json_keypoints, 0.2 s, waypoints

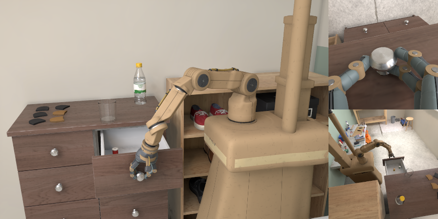R 480 73 747, 24 -27 -93, 97 -1 26, 21, tips 0 -21 122, 10 20 123, -10 9 119. Camera 591 1102 1324, -19 -94 -30, -98 20 -2
{"arm": {"points": [450.6, 105.0, 859.0, 459.8, 73.0, 741.9, 499.9, 72.6, 752.5], "thumb": [0.0, -21.3, 121.5], "index": [9.7, 20.3, 123.1], "middle": [-9.7, 8.8, 119.5]}}

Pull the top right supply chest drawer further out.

{"arm": {"points": [451.8, 110.0, 860.4, 467.6, 79.0, 744.7, 495.4, 78.8, 752.1], "thumb": [0.0, -22.3, 121.5], "index": [9.7, 21.3, 123.1], "middle": [-9.7, 9.8, 119.5]}}
